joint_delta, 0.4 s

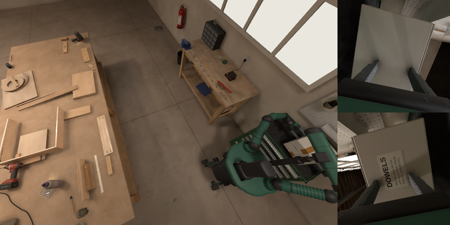R joints 39 44 27 78 66 95 -27, 558 -133 219, 5 100 -1, 0 -1 -100, 80. L joints 55 54 57 80 48 81 -19, 557 126 221, 5 -100 1, 1 1 100, 80. Torso joints 533. Base. Camera -978 204 1493, 17 42 -89, 95 -30 4

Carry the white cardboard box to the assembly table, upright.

R493488510521513486494501 L496486508520507481496501 B485504476
